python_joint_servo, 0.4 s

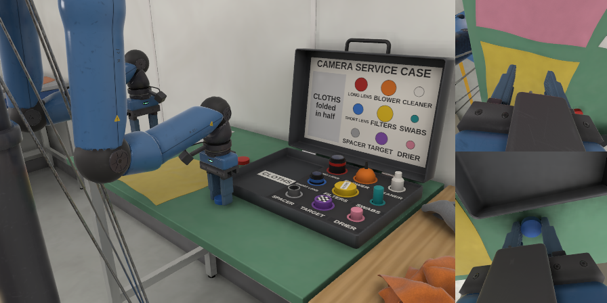R joints -11 -15 112 0 -96 11, 335 -166 15, 0 0 -100, 0 -100 0, 35. L joints -8 -13 126 0 -113 98, 336 180 104, 0 0 -100, 100 0 0, 51. Torso joints 736. Base. Camera -256 -894 498, 61 71 -36, 74 -67 -6
right.servo_j([-0.191, -0.269, 1.951, 0.000, -1.679, 0.188])
right.gripper.move(0.035)
left.servo_j([-0.134, -0.235, 2.202, 0.004, -1.969, 1.706])
left.gripper.move(0.051)
torso.move(0.736)
base.move(0.000, 0.000, 0.000)

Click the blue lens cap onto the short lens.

right.servo_j([-0.187, -0.268, 1.996, 0.000, -1.726, 0.184])
right.gripper.move(0.000)
